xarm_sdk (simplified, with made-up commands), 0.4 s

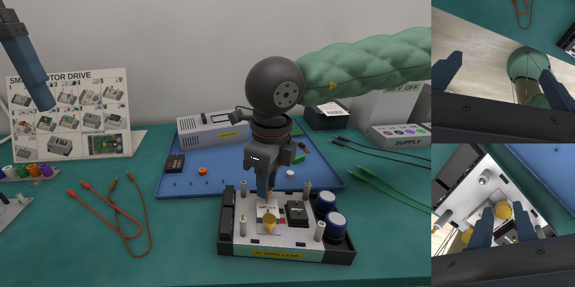R 585 95 937, 0 0 -100, 70 -71 0, 29. L 532 446 1183, 0 0 -100, 0 -100 0, 110. Camera 278 228 1251, 84 -10 -53, -16 -98 -7
right.set_servo_cartesian([584.9, 94.6, 937.3, -179.9, 0.2, 44.8])
right.set_gripper_position(220)
left.set_servo_cartesian([531.6, 445.5, 1182.8, 179.9, 0.1, 0.0])
left.set_gripper_position(850)

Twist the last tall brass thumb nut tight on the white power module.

right.set_servo_cartesian([585.2, 94.3, 937.0, -179.7, -0.2, 42.8])
right.set_gripper_position(0)
left.set_servo_cartesian([531.9, 445.3, 1182.7, 179.9, 0.1, 0.0])
